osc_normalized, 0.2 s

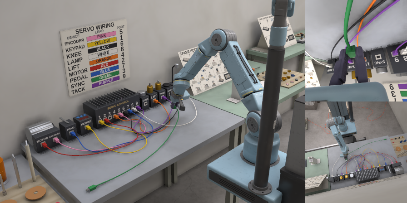R 633 -31 884, 42 -9 -90, 19 98 0, 16. Base. Camera -606 1180 1705, 69 -59 -41, -66 -75 -3

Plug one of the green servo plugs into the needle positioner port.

[0.300, 0.078, -0.001, 0.004, -0.006, 0.229, 1.00, 0.000, 0.000, 0.000]
